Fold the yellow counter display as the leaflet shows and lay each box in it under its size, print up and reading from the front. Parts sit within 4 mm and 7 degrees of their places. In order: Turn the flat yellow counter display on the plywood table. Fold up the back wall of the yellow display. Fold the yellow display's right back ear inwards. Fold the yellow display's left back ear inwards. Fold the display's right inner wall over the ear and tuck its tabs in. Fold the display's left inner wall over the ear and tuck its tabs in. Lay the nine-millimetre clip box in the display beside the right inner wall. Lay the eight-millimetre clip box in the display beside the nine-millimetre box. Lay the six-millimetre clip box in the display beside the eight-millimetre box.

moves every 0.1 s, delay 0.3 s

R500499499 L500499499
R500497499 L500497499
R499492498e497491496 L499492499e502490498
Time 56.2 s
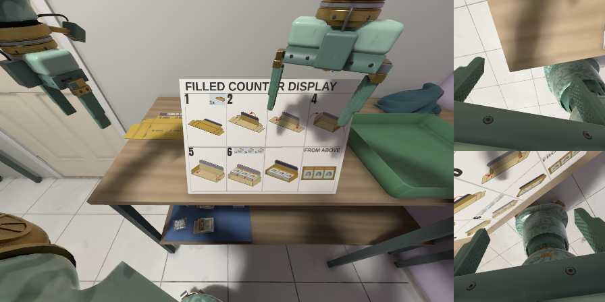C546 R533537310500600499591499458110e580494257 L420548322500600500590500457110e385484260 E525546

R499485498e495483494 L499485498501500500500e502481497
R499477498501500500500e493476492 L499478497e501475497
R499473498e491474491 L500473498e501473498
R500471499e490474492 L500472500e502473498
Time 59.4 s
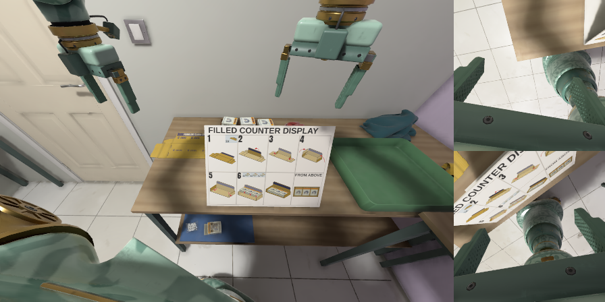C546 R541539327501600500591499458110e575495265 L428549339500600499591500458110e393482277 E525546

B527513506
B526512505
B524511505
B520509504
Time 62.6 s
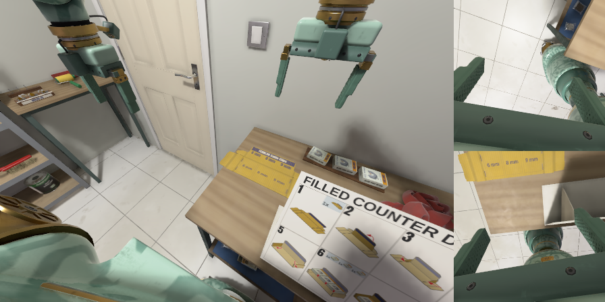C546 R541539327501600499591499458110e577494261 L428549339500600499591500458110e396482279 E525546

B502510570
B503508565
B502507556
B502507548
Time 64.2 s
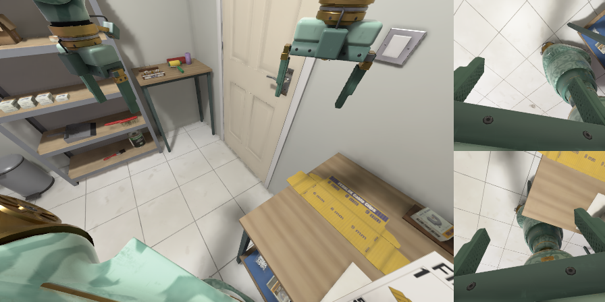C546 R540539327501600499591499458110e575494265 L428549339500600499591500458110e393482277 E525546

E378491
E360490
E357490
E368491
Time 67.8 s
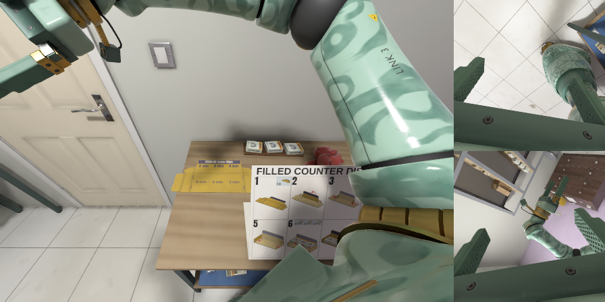C542 R420503299422529445560559446110e535498326 L369551229501600499584500554110e403484166 E467542

R514483559448527498500
R519497561447526496500
R524512559448526495500e527509504
R529524556449526493500e526511504
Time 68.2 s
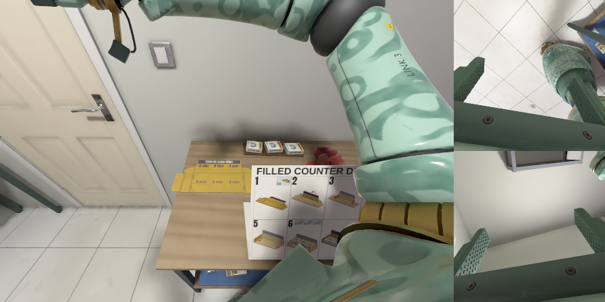C542 R422486319403492476524498403110e548502330 L369551229501600499584500554110e403484166 E467542

R534532551450525492500e524511503
R536531545455524492500e521508501
R537525539459523492500e515507501
R537518532463521492500e512507501
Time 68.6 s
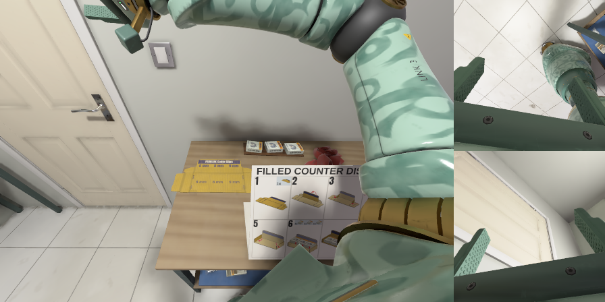C542 R431491341401496514492437423110e556505331 L369551229501600499584500554110e403484166 E467542

R538514526465518491500e509506501
R540516519467515490500e509505500
R545524513468514488500e511504499
R551535508468515485500e514504498
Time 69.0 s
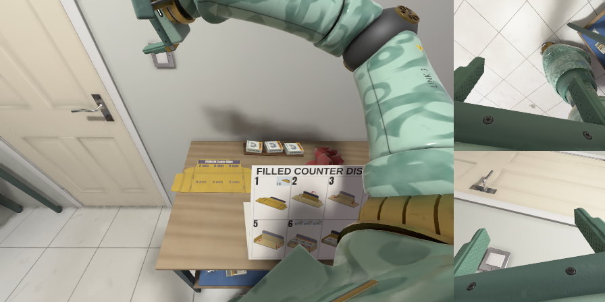C542 R446501357411523540467408479110e564508332 L369551229501600500584500554110e403484166 E467542

R558544504470517482500
R564552501472519479500
R567553497474520479500
R567549494476520479500
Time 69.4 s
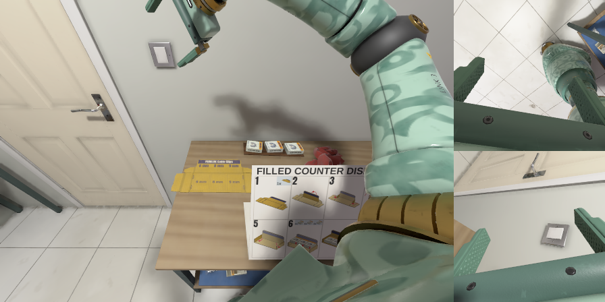C542 R467514364429560537452420537110e572511331 L369551229501600499584500554110e403483166 E467542

R564542492479519480500
R561536490482518481500
R554530488485515483500
R548525487487513485500
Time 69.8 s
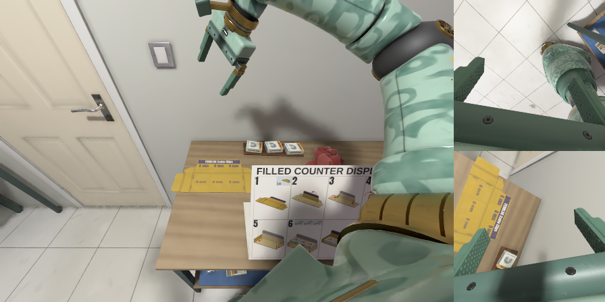C542 R494535362460588526449456574110e582513327 L369551229501600499584500554110e403484166 E467542

R541520488489511487500
R535516489490509489500
R528512491492507490500
R523509493494505492500
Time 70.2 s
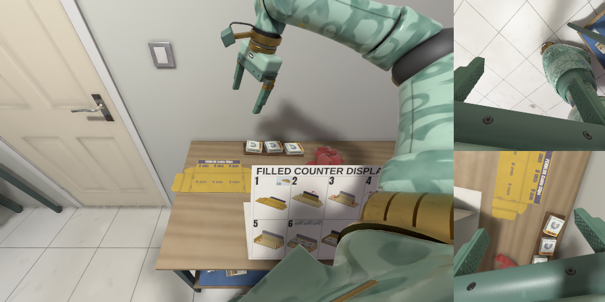C542 R516548357485598511460483590110e589515324 L369551229501600499584500554110e403484166 E467542

R517507494496504494500
R511504496
R505502498499501498500
hold
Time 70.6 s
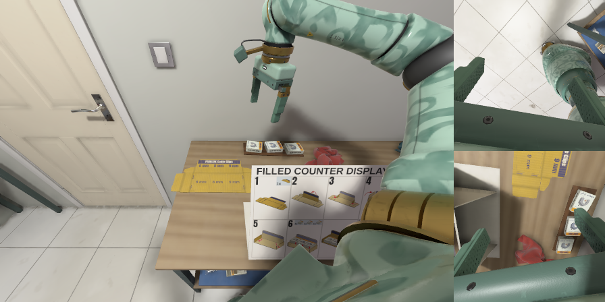C542 R526552354497600502467497594110e591515323 L369551229501600499584500554110e403484166 E467542

hold
hold
hold
hold
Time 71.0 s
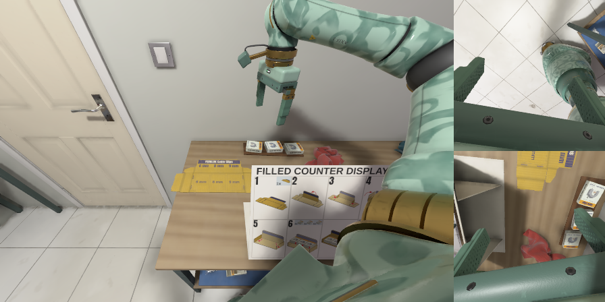C542 R529554353500600500469500595110e592516322 L369551229500600499584500554110e403484166 E467542

L500501498500499500500
L499504494501497499500e497507492
L498508490502494497500e493514485
L498513486503492495500e490521480
L499518485504490494500e489527477
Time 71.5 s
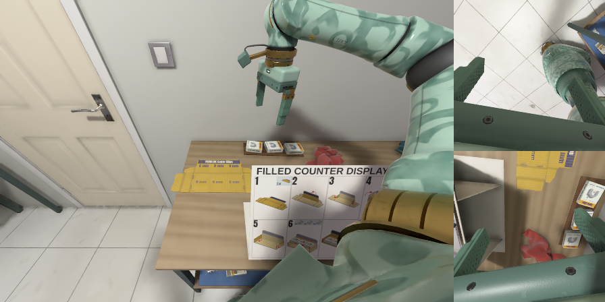C542 R529553353500600500469500595110e592515322 L369551228501600500584500555110e403484166 E467542

L501524487504489493500e486534475
L504529490504489492500e483541477
L508534495503489491500e480549480
L513537503503491490500e478555486
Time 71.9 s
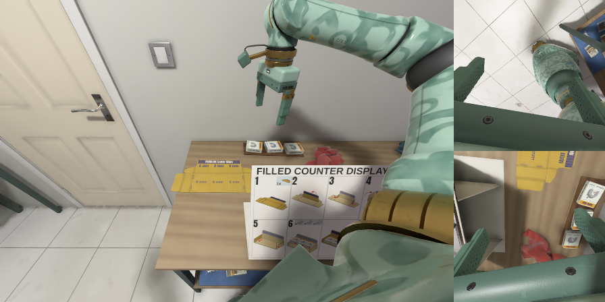C542 R529553353500600500469500595110e592515322 L368557223508600505576491564110e399492158 E467542

L517538513502493490500e475559497
L523538524502495491500e474561506
L527534533501498493500e473560518
L532529541500501495500e472555530
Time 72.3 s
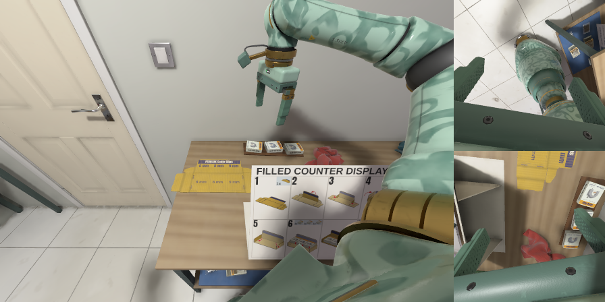C542 R529554353500600500469500595110e592516322 L373574224521597512563477574110e389518150 E467542

L536522547500504498500e473549542
L538515550500506501500e476539552
R501500500 L540507552500507504500e479529559
L540500549501508508500e484518563
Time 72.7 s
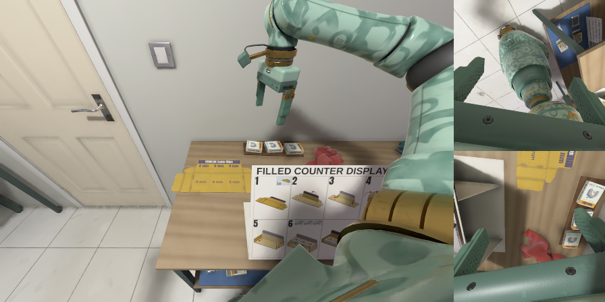C542 R529554353500600500469500595110e592515322 L386586240528595512562472574110e378541161 E467542

L540496546502508511500e488508563
L537492541503507513500e493498562
L534489537504507514500e498491560
L530488531505506514500e502486553
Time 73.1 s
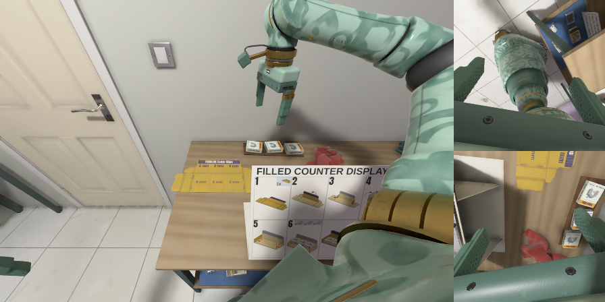C542 R529554353500600500469500595110e592516322 L400588258521597510571478567110e371549180 E467542

L527488525505505514500e505483548
L522489520505504513500e507483540
L517490516505504511500e507483531
L513492511504503509500
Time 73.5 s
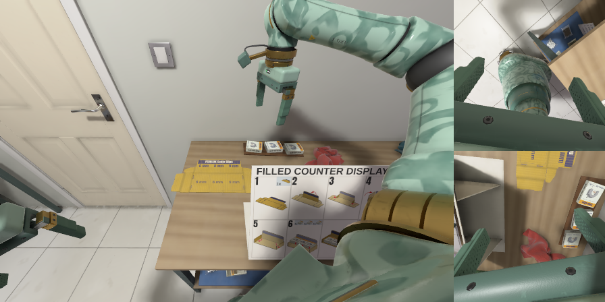C542 R529554353500600500469500595110e592516322 L415583274499599515581492559110e371544210 E467542

L509495507503502506500
L504497504502501503500
hold
L501499499
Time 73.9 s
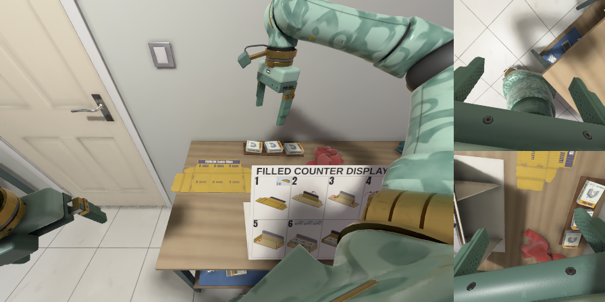C542 R529554353500600500469500595110e592516322 L421580279486597521584500555110e373538221 E467542

hold
hold
R502519500500502500500
R503540500500505500500
